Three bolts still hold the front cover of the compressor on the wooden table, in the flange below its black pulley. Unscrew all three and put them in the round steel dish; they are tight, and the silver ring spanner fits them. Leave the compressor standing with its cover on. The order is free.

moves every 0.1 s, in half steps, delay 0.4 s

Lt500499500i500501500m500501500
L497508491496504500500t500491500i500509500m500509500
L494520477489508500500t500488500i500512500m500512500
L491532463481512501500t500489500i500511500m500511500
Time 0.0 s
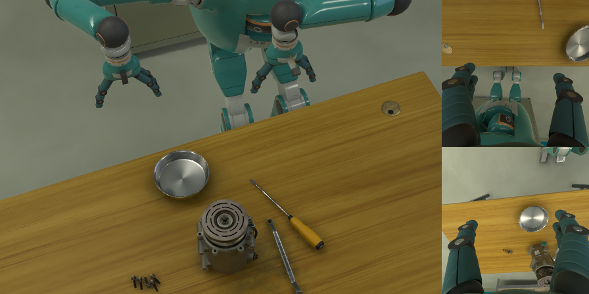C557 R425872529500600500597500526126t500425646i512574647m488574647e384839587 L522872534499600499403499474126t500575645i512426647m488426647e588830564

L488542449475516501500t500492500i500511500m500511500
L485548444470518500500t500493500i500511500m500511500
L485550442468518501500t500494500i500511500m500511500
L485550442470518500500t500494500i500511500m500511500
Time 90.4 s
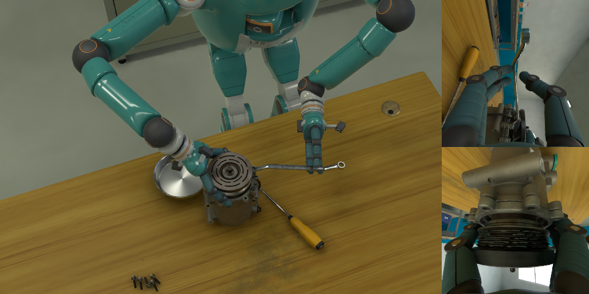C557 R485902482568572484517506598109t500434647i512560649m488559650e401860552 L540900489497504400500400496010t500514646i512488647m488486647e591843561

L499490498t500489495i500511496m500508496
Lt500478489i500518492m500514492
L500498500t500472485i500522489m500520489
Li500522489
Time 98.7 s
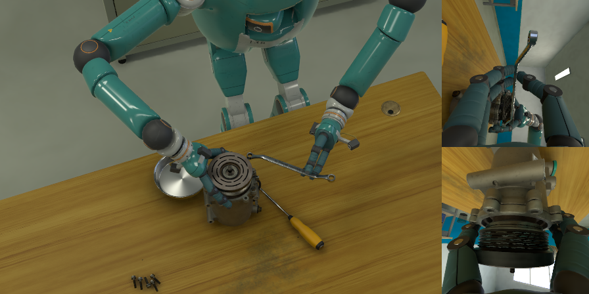C557 R484902482568573487511508599120t500431647i512571647m488566648e402860551 L535891480454504411498400496001t500510645i512492647m488492646e597832566

L500518500e509524497
Rt500499500m500501500 L500512500e507518497
hold
Ri500500501m500501500
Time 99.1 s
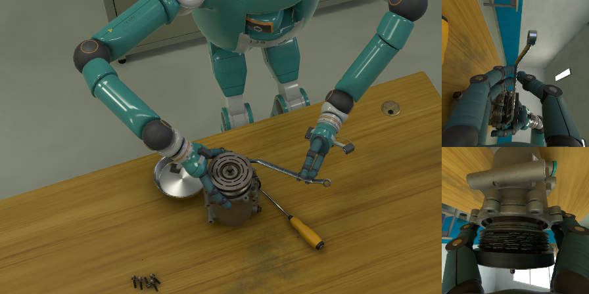C557 R484902482568573487511508599125t500429646i512572647m488570648e402860551 L532895479455504411498400496001t500510645i512492647m488492646e598838565

L498502501
hold
Rt500501500i500497501m500499500
Rt500504501i500494501m500498500
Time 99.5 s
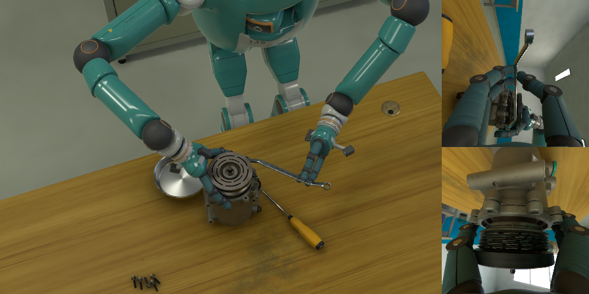C557 R484902482568573487511507599126t500428646i512572646m488571647e402860551 L533897479455504411498400496001t500510645i512492647m488492646e600841564

Rm500497501 L497500499
Ri500496501m500499500
Rt500501501i500499501
Rm500501500 Lt500483492i500517492
Rm500502500
R498504501t500501500
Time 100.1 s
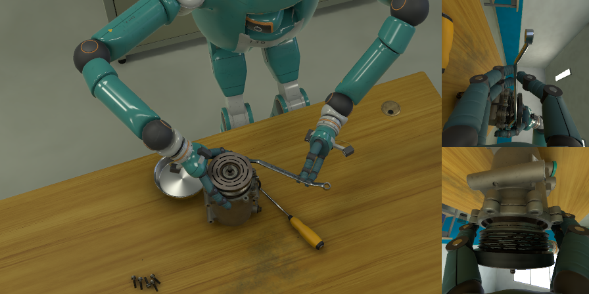C557 R484902482567573487511507599124t500429646i512571647m488569648e402860551 L532897479455504411498400496001t500510645i512492647m488492646e600841564

Rt500500499i500498501
Rt500503500i500496501m500498500 L498500501
Rt500503501 L496500501
Rt500502501i500497501m500499500
Rt500501501i500499501m500501500 L496500501
Ri500499500 L496500501
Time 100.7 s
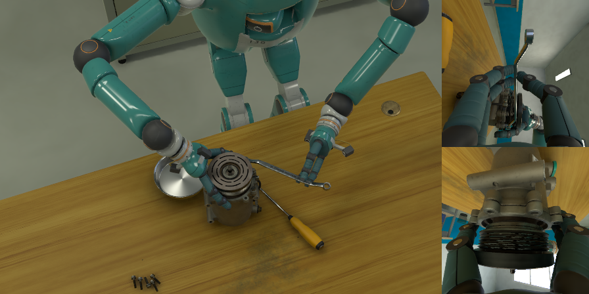C557 R484902482567573487512507599126t500428646i512573647m488571647e402860551 L532897479455504411498400496001t500510646i512492647m488492646e600841564

Rt500501500m500501499
R500500500500500500500t500501500m500501499 L500500500
Ri500499501
Rm500501500
hold
